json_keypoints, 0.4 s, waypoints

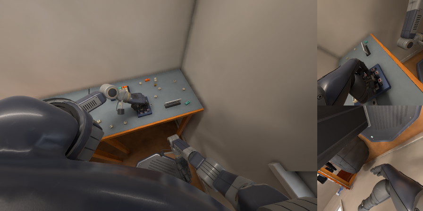R 108 -149 656, -73 -62 27, -19 -19 -96, 96, tips 15 -12 123, 21 106 124, 4 106 125, -13 107 122, -28 104 102. L 381 240 836, 3 -5 -100, -61 79 -6, 6, tips 18 -31 107, 18 -59 109, 6 -44 67, -10 -41 59, -21 -41 53. Base. Camera 96 25 1438, 49 18 -86, 34 -94 0
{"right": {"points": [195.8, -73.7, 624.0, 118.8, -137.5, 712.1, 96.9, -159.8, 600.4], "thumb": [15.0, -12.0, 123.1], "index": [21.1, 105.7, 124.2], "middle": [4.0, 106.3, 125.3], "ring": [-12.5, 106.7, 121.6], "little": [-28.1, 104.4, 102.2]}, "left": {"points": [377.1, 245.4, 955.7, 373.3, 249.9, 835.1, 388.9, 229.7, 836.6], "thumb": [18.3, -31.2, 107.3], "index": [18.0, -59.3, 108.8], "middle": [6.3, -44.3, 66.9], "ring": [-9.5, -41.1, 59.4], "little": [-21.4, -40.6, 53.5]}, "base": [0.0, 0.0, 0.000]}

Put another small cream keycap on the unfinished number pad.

{"right": {"points": [195.8, -73.7, 624.0, 118.8, -137.5, 712.1, 96.8, -159.7, 600.4]}, "left": {"points": [377.0, 246.4, 952.3, 374.6, 248.4, 831.9, 387.4, 233.1, 833.1], "thumb": [17.1, -33.5, 104.9], "index": [19.0, -54.2, 105.8], "middle": [6.3, -44.3, 65.9], "ring": [-10.5, -42.0, 58.4], "little": [-21.2, -40.6, 53.4]}}
